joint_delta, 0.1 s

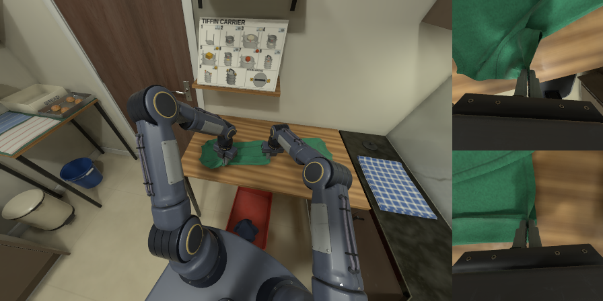R joints -23 80 6 38 -27 64 7, 641 87 37, 13 7 -99, 47 -88 0, 4. L joints 15 33 11 102 -35 48 12, 462 272 80, 0 0 -100, -9 -100 0, 2. Torso joints 548. Base. Head 29 49. Camera 43 39 719, 58 32 -75, 48 -88 0

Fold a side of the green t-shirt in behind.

R499503501494501503499498 L511495515483504523445501 B500500500 E501500
